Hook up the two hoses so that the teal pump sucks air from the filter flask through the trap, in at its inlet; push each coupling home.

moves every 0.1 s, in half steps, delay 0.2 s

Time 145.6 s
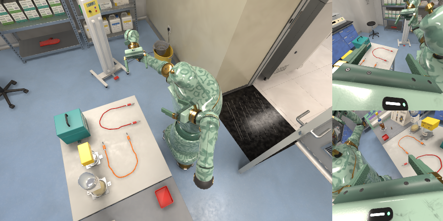C557 R467704453518546413402517489110e465743533 L516684375429532562570528566110e556723295

hold
R502494500e506492506 L502494502
R504484502e516476516 L504484502e520484500
R506470504e526458522 L506470502500500502500e534470501
R506456502500500502500e530444525 L508458502e538460503
R504446502e530432525 L506448502e534450507
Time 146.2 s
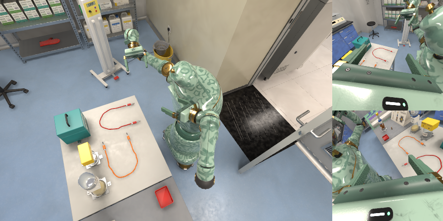C557 R467701454518546413402517489110e468738536 L516681375429532562570529565110e559719296

R502440502e528424523 L502440500e528442509
R502442500e522432516 L500442500e524446508
R500450500e518444510 L502452500e522452506
R500454500498500500500e514450508 L500454500e522456506
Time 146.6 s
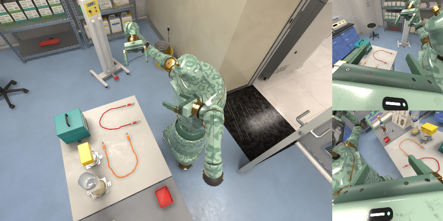C557 R468688454518546413402517489110e474723540 L517668376429532562570529565110e565708297

R500460500e512458506 L500460500e518462506
R498458500e510456504 L500460500e516460506
R498462500500502500500e510456502 L500462500e518462506
R500458500e508454502 L500458498e518458506
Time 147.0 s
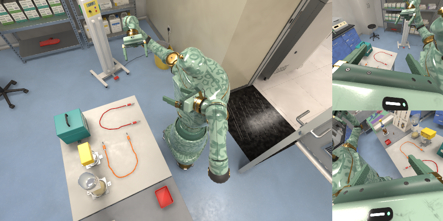C557 R468680454518545413402517489110e476713541 L517660376429532562570529565110e569699298

R500460500e506456502 L500460498e516462506
R500464500e504462500 L500466498e514466506
R498468498e506464500 L498468500e512466504
R498468498e508462502 L498466500e514464504
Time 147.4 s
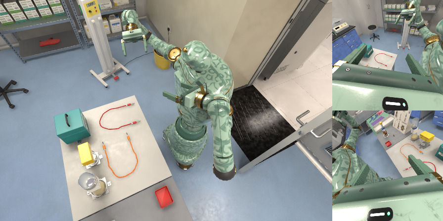C557 R468672454517546413402517489110e478704541 L517652375429532562570529565110e573691299

R498474500500500500500e512462506 L498474498e516470504
R498486500e512474508 L498486498e514482502
hold
hold
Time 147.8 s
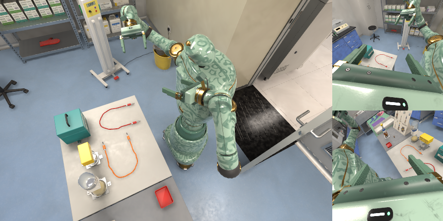C557 R467667454517546413402517489110e480697542 L516647375429532562570529565110e576686300

hold
L502498500
hold
B502497497
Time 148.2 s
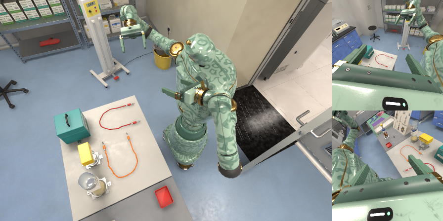C557 R467667453517546413402517489110e480697542 L516647375429532562570529565110e576686300

B506491490
R498500502500500498500 L496500504500500498500 B511482481
L494500506 B516474472
B520466464
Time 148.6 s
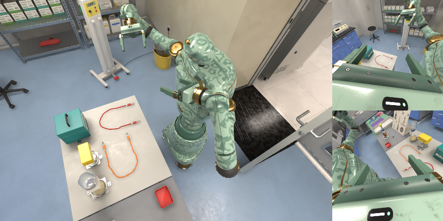C557 R464667458515546412402517492110e479697547 L511647378430532564572528563110e568686302

R498500504 B522461458
B524457454
B526455452
B527454452
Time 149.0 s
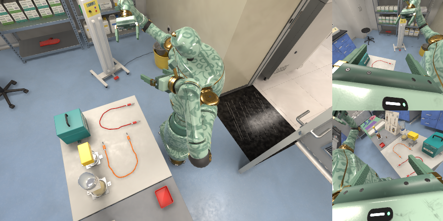C557 R452667482505546411402518504110e477697568 L489647397439532572579528555110e537686314

B526456453
B523459457
B520465463
B517472470
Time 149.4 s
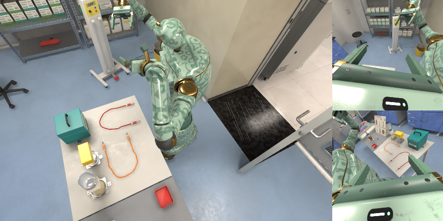C557 R441667511493546411403518517110e478697592 L466648422449533580586528543110e503686333

B512480479
B507489489
hold
hold
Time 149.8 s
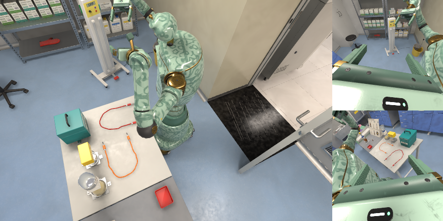C557 R437667525487545412404518523110e480697604 L457647435455533583588528537110e488686343

hold
hold
hold
hold
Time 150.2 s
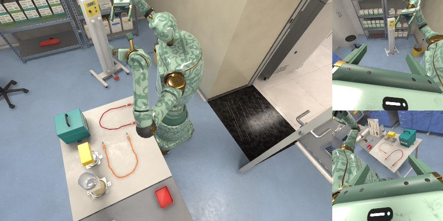C557 R438667525487546412404518523110e480697604 L457647434454532583588528538110e488686344

hold
hold
hold
L490504482
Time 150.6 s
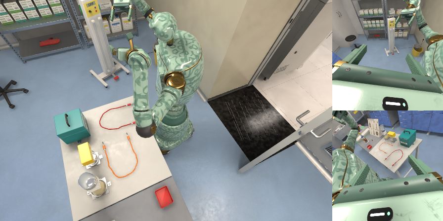C557 R438667525487546412404518523110e480697604 L457647434454532583588528538110e488686343

L479514458502500500494
L469532437506500500500
L463548429510500500496
L461564427510498500500
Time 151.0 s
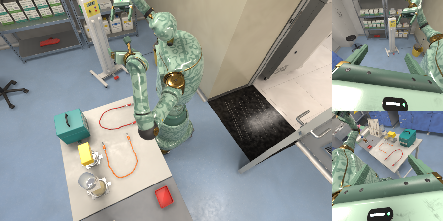C557 R438667525487546412404518523110e480697604 L453651427454531584588527538104e494692340

L463574429510498498496
L467578435510500498500e576552489
L467580437508500498496e556558499
L467584439506500496500
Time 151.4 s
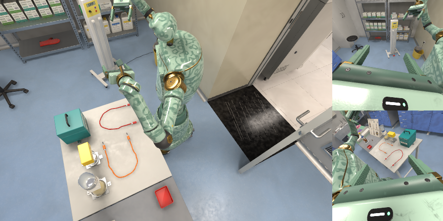C557 R438667525487546412404518523110e480697604 L444667411455523586588523540092e511704336

L469588441506500496496
L471592441506500496500
L471594443504500494496
L471596445502500492500
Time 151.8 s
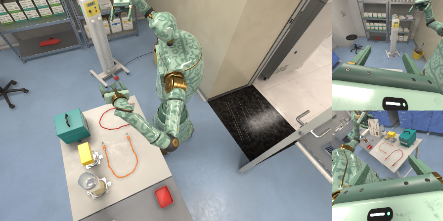C557 R438667525487546412404518523110e480697604 L439683400455520587589520542088e518718338

L471598445500500492497
L473598447498500492500
L475598450496500490496
L475598450494500490500
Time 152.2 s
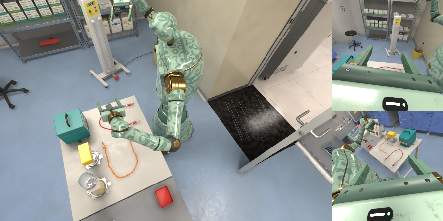C557 R438667525487546412404518523110e480697604 L432706387456522587590514541077e521725341

L475600450492500490496
L477600452490498488500
L477602454488498486500
L477602454486498486500
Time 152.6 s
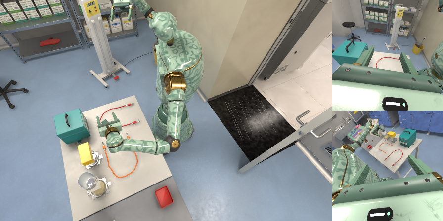C557 R438667525487546412404518523110e480697604 L427724378458528586591510541073e520726341

L477604454486500488500
L479604456484498486500
L479606460482498486500
L481608462482498486500
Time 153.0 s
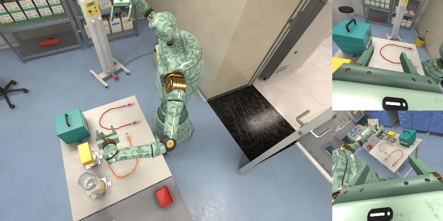C557 R438667525487546412404518523110e480697604 L422746368461540583591505540073e513727342

L481608464482498486500
L483604470482496486500
L484598478484496490500
L488578488490498494500
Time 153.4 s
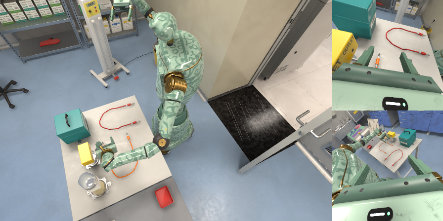C557 R438667525487546412404518523110e480697604 L417772360465554576591500541073e503729346

L492556496
L496530500
hold
hold
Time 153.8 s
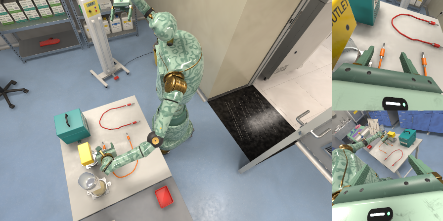C557 R438667525487546412404518523110e480697604 L416782359466557575591500541073e497732350

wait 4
L500498500
hold
hold
L498516510500500500493
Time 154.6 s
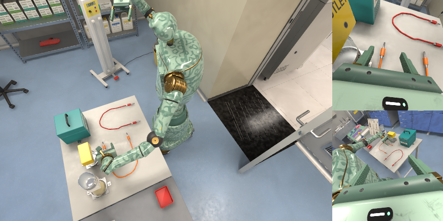C557 R438667525487546412404518523110e480697604 L416782359466557575591500542073e497732350

L494532520500502500487
L494538522
L494534514500502500496
L498528510
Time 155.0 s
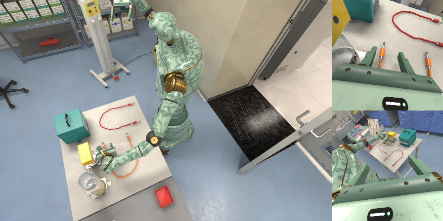C557 R438667525487546412404518523110e480697604 L415788363467557575591500541056e495734352

L498522506498500500500
hold
hold
hold
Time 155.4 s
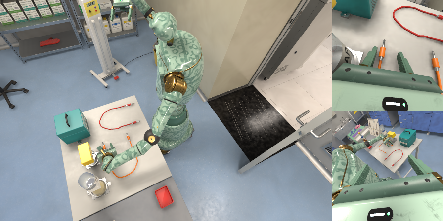C557 R438667525487546412404518523110e480697604 L414792364467557575592500540056e493736355

L502500500500500500467
hold
hold
hold
L500498500500500500477
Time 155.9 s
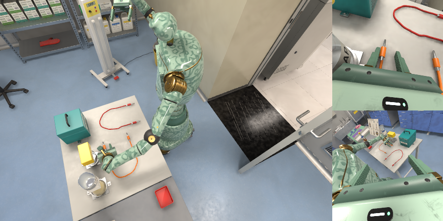C557 R438667525487546412404518523110e480697604 L414792364467558575591500540023e493736355

hold
hold
L502500500
hold
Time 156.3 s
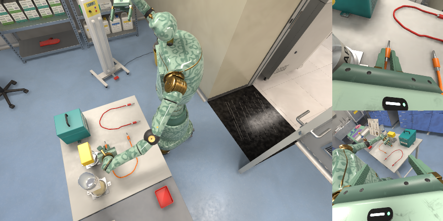C557 R438667525487546412404518523110e480697604 L414792364467558575592500540014e493736355

hold
L508478500500496500500e528506489
L516458498500492500500e556506475
L522450494500482500500
L522452490502470500500
L522454482502462502500
